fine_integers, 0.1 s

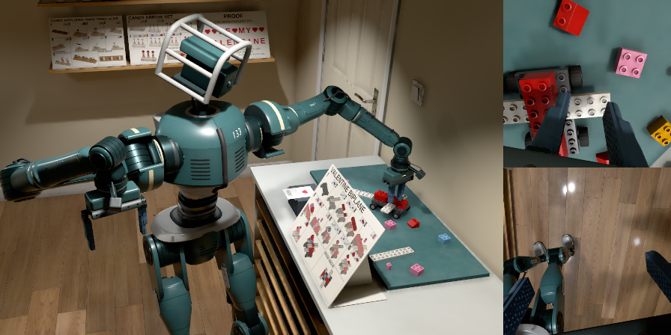R 331 -380 417, 0 0 -100, -2 -100 0, 110. L 177 710 105, 1 0 -100, -2 -100 0, 34. Base. Camera 1366 -686 1136, -75 48 -46, 53 85 1
33060,-38031,41674,-31406,272,-21,11000,17730,71017,10508,31379,-319,98,3353,0,0,0

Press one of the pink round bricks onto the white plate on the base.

33051,-38036,41671,-31402,272,-25,11000,18714,68032,9545,30965,-5070,88,3353,-1,-5,0
